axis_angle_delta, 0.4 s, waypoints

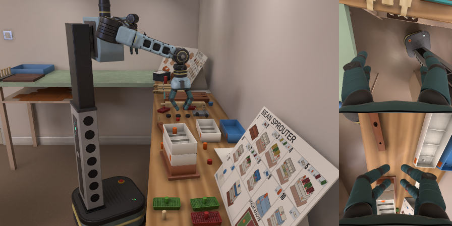R 188 -591 166, 1 -6 -100, 93 -36 3, 21, tips 19 -19 131, 19 19 131, -19 18 131, -19 -18 131. L 342 309 302, 0 0 -100, -34 -94 0, 112, tips 19 66 131, 19 -66 131, -19 -66 131, -19 66 131. Base. Camera -443 -1601 543, 47 82 -32, 87 -49 1

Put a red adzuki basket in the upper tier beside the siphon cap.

right position: 9.8 12.3 -2.6; rotation: -0.76 -0.40 -0.52 3.2; gripper: 2.2; thumb: 0.0 0.0 0.0; index: 0.0 0.0 0.0; middle: 0.0 0.0 0.0; ring: 0.0 0.0 0.0
left position: 0.0 0.0 0.0; rotation: -0.81 0.58 -0.08 0.1; index: 0.0 0.0 0.0; middle: 0.0 0.0 0.0
base: 0.0 0.0 0.0
